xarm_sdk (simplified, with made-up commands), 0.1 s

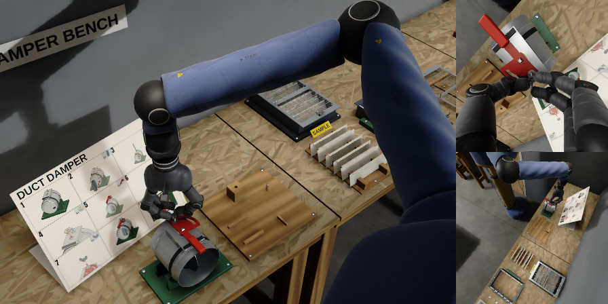R 750 -396 1092, -1 -4 -100, 84 54 -3, 3, tips 0 -14 159, 15 13 160, -15 9 159. Base. Camera 135 191 2086, 44 -58 -68, -79 -61 0
arm.set_servo_cartesian([750.3, -395.7, 1092.1, -178.2, 1.6, 122.7])
arm.set_gripper_position(15)
arm.move_thumb(0.0, -14.3, 158.7)
arm.move_index(15.2, 13.1, 160.3)
arm.move_middle(-15.2, 9.0, 159.4)
base.move(0.0, 0.0, 0.0)

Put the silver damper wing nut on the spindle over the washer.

arm.set_servo_cartesian([750.2, -395.5, 1089.4, -177.2, 2.3, 122.8])
arm.set_gripper_position(0)
arm.move_thumb(0.0, -12.2, 157.6)
arm.move_index(15.2, 10.1, 158.6)
arm.move_middle(-15.2, 9.3, 159.6)
